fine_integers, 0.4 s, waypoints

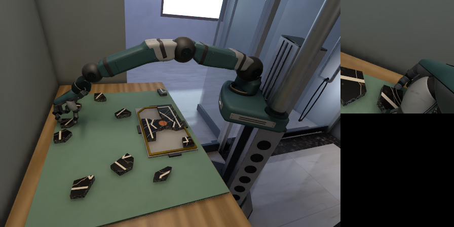R 766 377 34, -4 19 -98, 98 21 0, 28, tips 15 16 125, 15 74 125, 6 44 65. Base. Camera 261 866 515, 13 -82 -56, -97 -23 11
76597,37684,3399,-18799,-23193,-1832,2828,1489,1559,12456,1526,7420,12540,638,4354,6459,0,0,0

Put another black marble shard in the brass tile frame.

76605,37590,3394,-20135,-20255,-3755,1361,1581,2660,12338,1631,6334,12356,638,4454,6322,1,0,2
